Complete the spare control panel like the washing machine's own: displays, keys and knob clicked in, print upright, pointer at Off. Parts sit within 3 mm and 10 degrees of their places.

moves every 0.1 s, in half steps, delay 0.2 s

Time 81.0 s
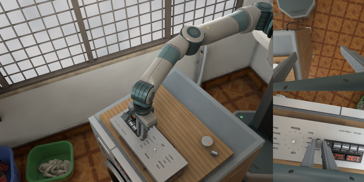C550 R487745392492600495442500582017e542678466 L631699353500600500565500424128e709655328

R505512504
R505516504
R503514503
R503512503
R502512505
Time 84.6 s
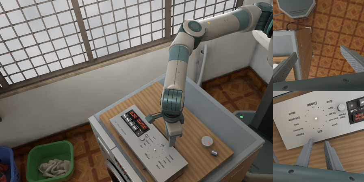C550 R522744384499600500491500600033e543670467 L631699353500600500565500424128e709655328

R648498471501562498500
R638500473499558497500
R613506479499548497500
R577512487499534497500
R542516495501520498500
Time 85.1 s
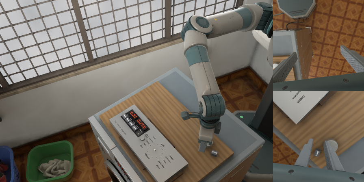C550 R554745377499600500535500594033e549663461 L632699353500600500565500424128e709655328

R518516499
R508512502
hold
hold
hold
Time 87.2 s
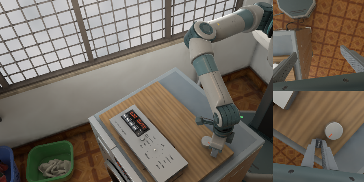C550 R561753375500600501546499589017e550666458 L631700353500600500565500424128e709655328

R473440512500472500500
R452464518500454500500
R431486526501434498500
R417496528500420500500
R408498533500412500500
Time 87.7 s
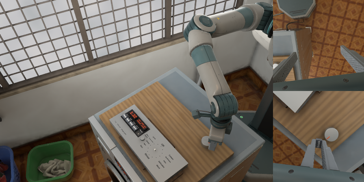C550 R554742377500600500524500597017e548663462 L632699353500600500565500424128e709655328

R408498533499410502500
R408498533499410502500
R408498533499410502500
R406498532500408500500
R406500532500408500500
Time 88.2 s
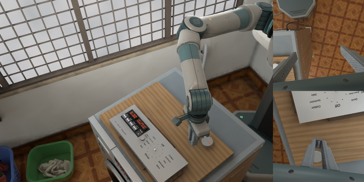C550 R533742384500600500454500589017e543669468 L631699353500600500565500424128e709655328

R406498532499408502500
R408498533499408502500
R408498533499408502500
R407498534500408500500
R408500533500408500500
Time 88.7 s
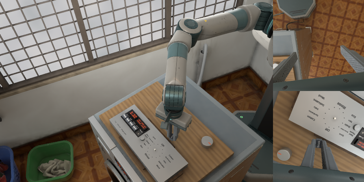C550 R515742390500600500411500546017e540674471 L631699353500600500565500424128e709655328

R408500533499408502500
R408500533498408504500
R408498533497410505500
R412500532496414509500
R422502530494422513500
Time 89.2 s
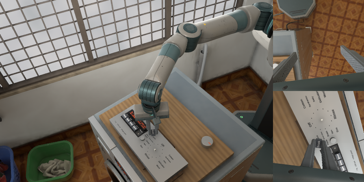C550 R495742396500600499402500480017e541678469 L631699353500600500565500424128e709655328

R443506524494440513500
R463510518496462509500
R482512510497480505500
R493510506
hold
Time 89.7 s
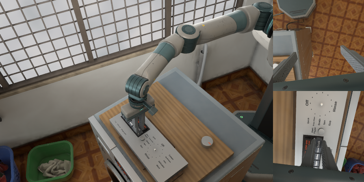C550 R483744400494600495418493443017e539680471 L631699353500600500565500424128e709655328

R503502503
hold
hold
hold
R502508505
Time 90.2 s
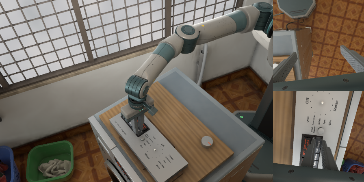C550 R483745400494600495419492442017e539680471 L631699353500600500565500424128e709655328

R502514505
R502518505
R501516503
R503514503
R503512503
R502512505
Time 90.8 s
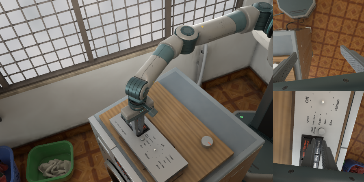C550 R483748400494600495419492442017e539682472 L631699353500600500565500424128e709655328

R502514505
R502514505
R502516505
R503516503501500498500
R501514503
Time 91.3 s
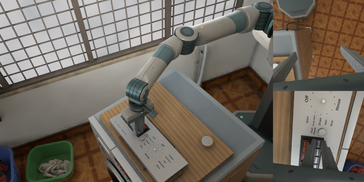C550 R483750400494600495419492442017e538683472 L632699353500600500565500424128e709655328

R501510503
R503504503
R502500505
R502496505
hold
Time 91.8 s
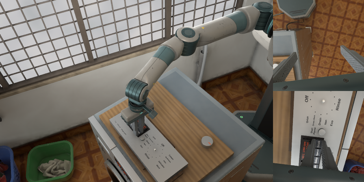C550 R483750400494600496419493442017e539683471 L631700353500600500565500424128e709655328

hold
hold
hold
R503496503499500502510
R503496503499500502506
hold
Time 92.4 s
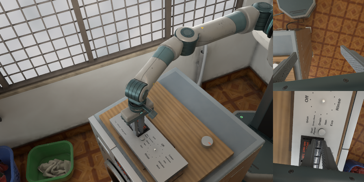C550 R483750400495600496419493442025e539683471 L631699353500600500565500424128e709655328

hold
R500494504
R500488504
R505480504
R510474502
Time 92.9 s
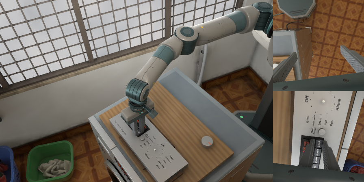C550 R483749400494600495419493442023e539682472 L631699353500600500565500424128e709655328

R529474500501504498540
R555480495501506498540e495478515
R591490489502510496525
R621494485503512497500
R642498484506514496500
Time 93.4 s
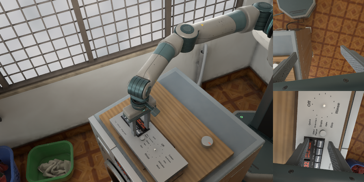C550 R490745398494600496417493445065e537678475 L631699353500600500565500424128e709655328

R651498483511514496500
R653498482513516495500
R654498481512516497500
R652498480512516497500
R652498480511516501500
